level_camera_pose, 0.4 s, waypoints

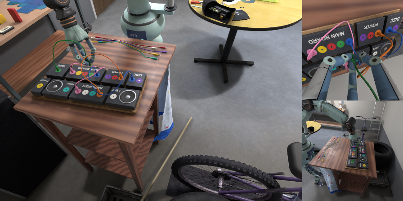R -298 482 629, 22 94 -25, 56 -33 -76, 7, tips 0 -11 147, 10 5 146, -11 6 147. Base. Camera 1478, -4 77 63, 100 5 0
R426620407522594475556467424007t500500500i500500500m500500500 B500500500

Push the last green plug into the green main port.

R424620408515595471536468413004t500518490i479487485m522487484
